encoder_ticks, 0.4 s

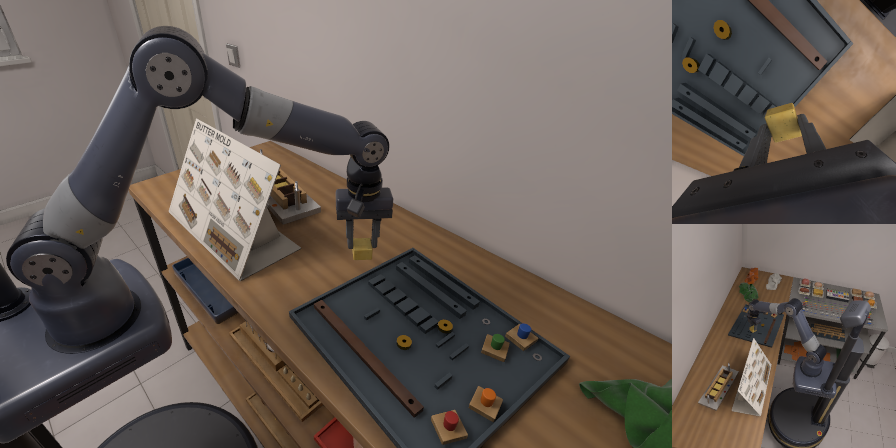R joints 26 46 65 0 68 -76, 551 -237 146, 0 0 -100, -77 63 -1, 41. Torso joints 575. Base. Camera 69 -692 649, 55 61 -57, 74 -67 0
2341,2576,2793,2047,2820,1179,41,575,0,0,2048

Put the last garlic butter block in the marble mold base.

2201,2538,2804,2051,2851,1227,39,575,0,0,2048
